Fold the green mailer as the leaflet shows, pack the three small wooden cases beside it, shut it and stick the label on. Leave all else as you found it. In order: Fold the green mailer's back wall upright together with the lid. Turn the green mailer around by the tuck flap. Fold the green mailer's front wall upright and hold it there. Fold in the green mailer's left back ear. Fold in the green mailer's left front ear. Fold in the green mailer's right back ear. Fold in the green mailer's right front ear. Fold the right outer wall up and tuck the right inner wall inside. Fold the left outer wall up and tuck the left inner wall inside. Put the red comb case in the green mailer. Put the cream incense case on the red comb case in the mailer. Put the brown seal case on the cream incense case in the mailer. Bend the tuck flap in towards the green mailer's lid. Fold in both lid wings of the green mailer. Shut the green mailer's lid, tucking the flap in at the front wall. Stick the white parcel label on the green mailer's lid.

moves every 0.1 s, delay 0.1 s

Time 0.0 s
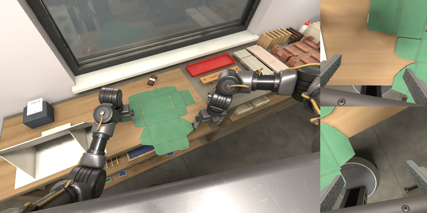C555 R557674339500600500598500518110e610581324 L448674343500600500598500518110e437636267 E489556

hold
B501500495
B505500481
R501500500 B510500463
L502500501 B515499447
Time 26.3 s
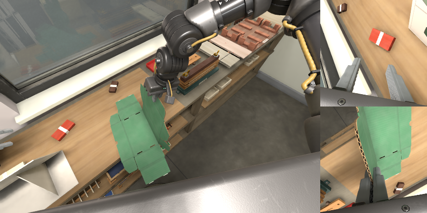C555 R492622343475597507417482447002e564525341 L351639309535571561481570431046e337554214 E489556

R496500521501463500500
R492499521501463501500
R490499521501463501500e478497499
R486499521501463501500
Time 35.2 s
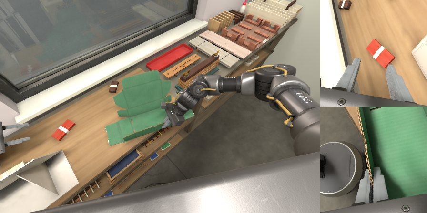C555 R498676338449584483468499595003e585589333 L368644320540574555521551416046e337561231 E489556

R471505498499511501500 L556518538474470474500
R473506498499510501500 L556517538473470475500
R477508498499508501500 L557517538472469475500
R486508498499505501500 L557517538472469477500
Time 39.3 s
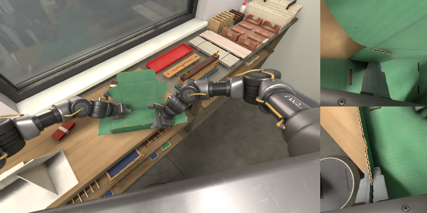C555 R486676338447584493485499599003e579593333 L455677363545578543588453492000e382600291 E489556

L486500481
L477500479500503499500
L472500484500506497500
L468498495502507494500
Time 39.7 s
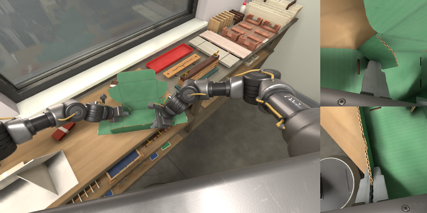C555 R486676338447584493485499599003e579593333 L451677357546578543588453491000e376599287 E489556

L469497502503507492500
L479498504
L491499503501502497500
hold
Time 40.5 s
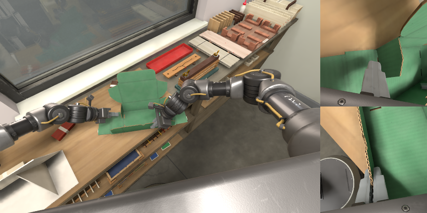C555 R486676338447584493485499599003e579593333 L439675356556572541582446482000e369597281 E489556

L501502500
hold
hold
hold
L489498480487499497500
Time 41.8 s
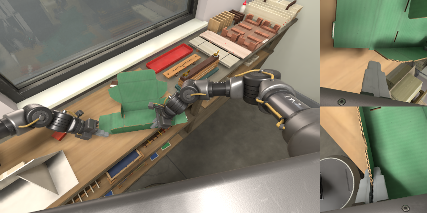C555 R486676338447584493485499599003e579593333 L435674324562578506577437513000e361593275 E489556

L509502531e518499525
L507501537e520497528
L513502536e524499528
L523503529
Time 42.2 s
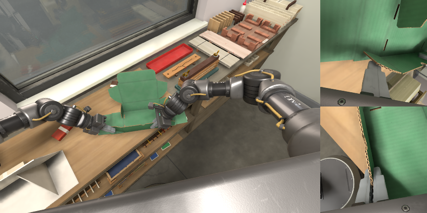C555 R486676338447584493485499599003e579593333 L441674335563578505577437514000e369592285 E489556

L529505522
L533507509
L534507499
L530506490
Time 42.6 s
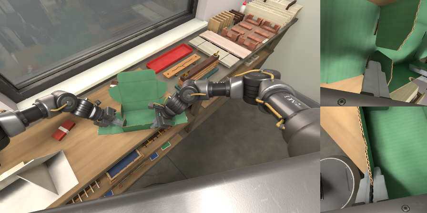C555 R486676338447584493485499599003e579593333 L452676341562578505577438514000e378596291 E489556

L522504487
L512502491
L502501497
L489498507
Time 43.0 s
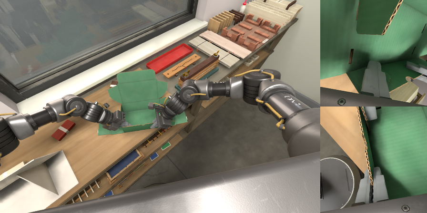C555 R486676338447584492484499599003e579593333 L460677338562578506577438514000e379598290 E489556

L477493515
L469485515e487481503
L468479507
L471474498
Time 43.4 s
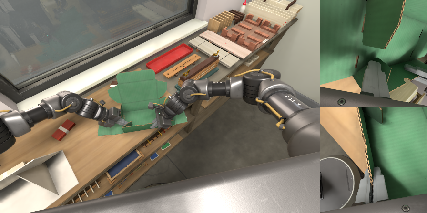C555 R486676338447584492484499599003e579593333 L453674342562578506577438514000e377595291 E489556

L476474494
L485482495
L494493498
hold
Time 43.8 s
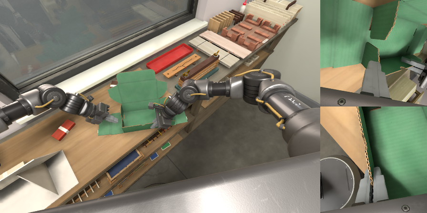C555 R486676338447584492484499599003e579593333 L443664340562578506577438514000e369588288 E489556

hold
hold
hold
R498508499500501501500 L501500506494502510540
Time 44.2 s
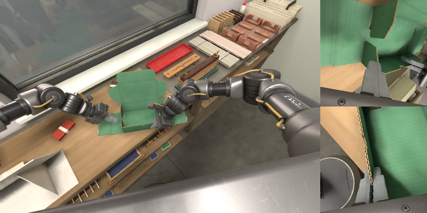C555 R486676338447584492484499599003e579593333 L443664340562578506577437514000e368588287 E489556

R498508498501501501500 L503499510489503521540
L506497515486504527540
R498508499 L506498514484504529536e568468557
L505499514484505529500e583463556
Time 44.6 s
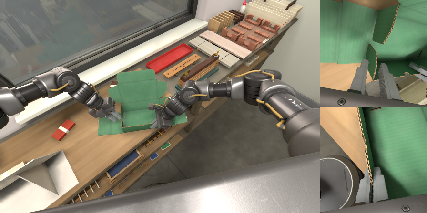C555 R486676338447584494485497599003e579593332 L445664344536593489593467518035e386579305 E489556

L503502513485505528500e594465548
L502511511489503522500e584481530
L501520508493502514500e566499514
L499528504497501507500
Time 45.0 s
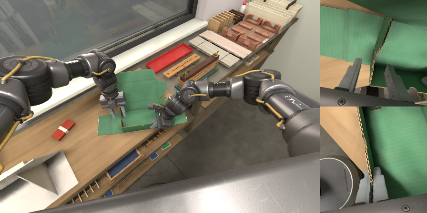C555 R485676338447584494485497599003e579593332 L446667347507596473599498516042e417571319 E489556

L498529502
L499520501
hold
hold
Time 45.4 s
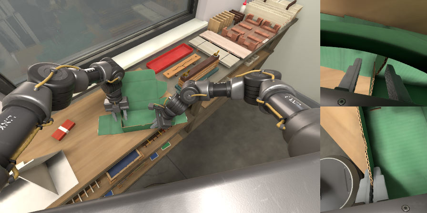C555 R486676338447584494485497599003e580593332 L446675348504596472599500516042e425576318 E489556

hold
L499501501
hold
L500501501500500500460
L502501502499500500460
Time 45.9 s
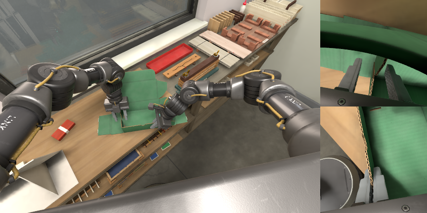C555 R486676338447584494485497599003e580593332 L446675348504596472599500516042e425576318 E489556

L504500503499501499460
hold
L501500502499500500500
hold
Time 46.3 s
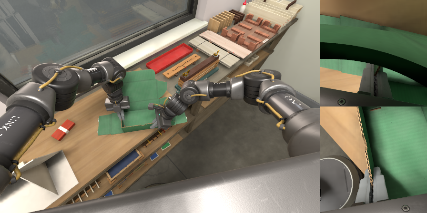C555 R486676338447584494485497599003e580593333 L447675348504596471599500515002e428576318 E489556

hold
hold
L499505500502500500506
L499508499504500501500
L500512499506500501500
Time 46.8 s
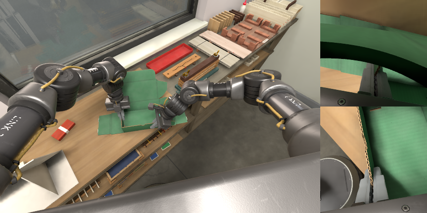C555 R486676338447584495485497599003e579593332 L447675349504596472599500515002e427576318 E489556

L500514498507500501500
L500517498507500501500
L499518497506500501500
L499518498506500501500
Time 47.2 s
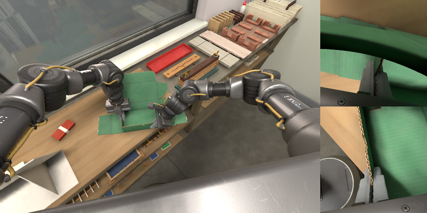C555 R486676338447584493485498599003e579593333 L447677349503598481599500515003e419576318 E489556

L499518498506500501500
L498518498506500501500
L499516498505500501500
L499512499
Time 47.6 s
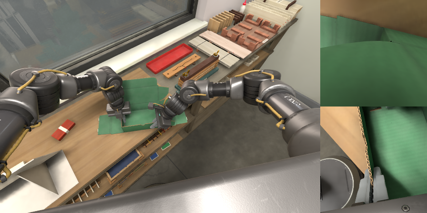C555 R486676338446584494485497599003e579594333 L447681348501600491599500515003e413579316 E489556

L499512499
hold
L499512499500500500500
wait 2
L499506500499500500521
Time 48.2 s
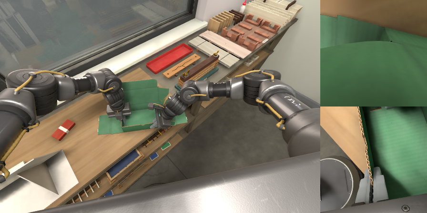C555 R486676338446584494485497599003e579594333 L447681348501600493599500515003e412579316 E489556

L499501501496500500500
L497496501488500499500
L497491501480500497500e548498507
L499490503484500497500e545498506
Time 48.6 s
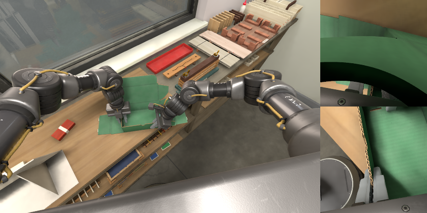C555 R486676338446584494485497599003e580593332 L447680348503598479599501515024e421578317 E489556

L501493503
L499499501498500500500
hold
hold
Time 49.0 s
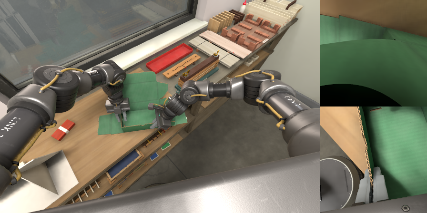C555 R486676338446584494485497599003e580594332 L447678348504596473599500515024e428578318 E489556

L501502501
hold
L500502501501500500476
L500503501502500500500
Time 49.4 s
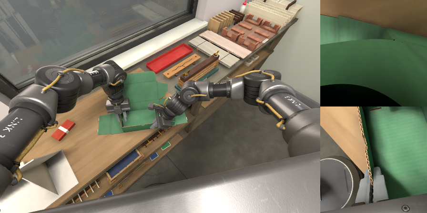C555 R486676338446584494485497599003e579594332 L447678348504596473599500515024e428578318 E489556

L502503501503500500500
hold
hold
hold
